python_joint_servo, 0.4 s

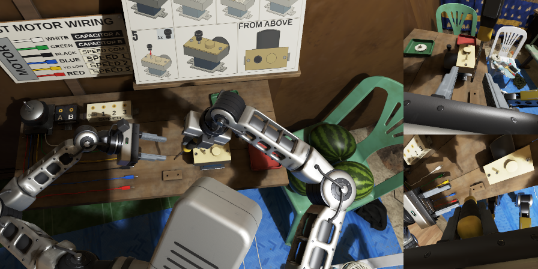R joints 100 15 -75 85 -73 88 69, 428 53 1010, -5 38 -92, 8 -92 -38, 29. L joints 42 68 -40 117 -60 51 -51, 421 144 934, 22 -88 -43, -97 -22 -5, 46. Torso joints 302. Base. Camera 77 -43 1860, 40 8 -91, 20 -98 0
right.servo_j([1.737, 0.262, -1.303, 1.485, -1.269, 1.532, 1.200])
right.gripper.move(0.029)
left.servo_j([0.728, 1.184, -0.689, 2.033, -1.039, 0.883, -0.894])
left.gripper.move(0.046)
torso.move(0.302)
base.move(0.000, 0.000, 0.000)

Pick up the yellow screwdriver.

right.servo_j([1.875, 0.100, -1.397, 1.263, -1.274, 1.704, 1.380])
right.gripper.move(0.019)
left.servo_j([0.943, 0.997, -0.860, 1.891, -1.291, 1.164, -0.744])
